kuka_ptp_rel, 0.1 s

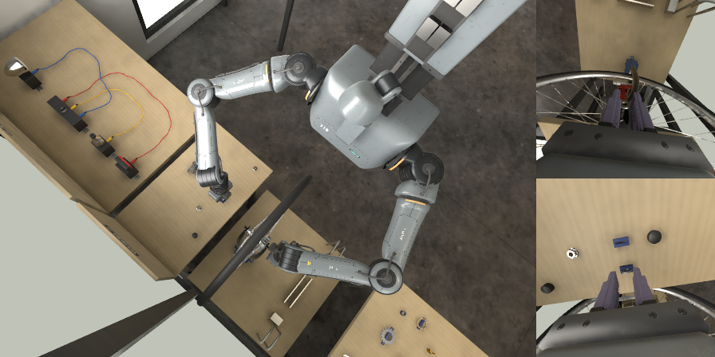R joints 62 45 -89 95 -71 -20 46, 436 -234 64, 0 4 -100, -100 -1 0, 27. L joints 77 26 -102 90 -67 -8 62, 473 98 109, 0 -11 -99, 100 0 0, 21. Torso joints 567. Base. Camera 647 12 1458, -28 -10 -95, -66 74 11

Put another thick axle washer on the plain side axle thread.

R: PTP_REL {A1 -0.19, A2 -0.11, A3 -0.08, A4 -0.31, A5 0.29, A6 -0.08, A7 -0.26}
L: GRIP(0.0)
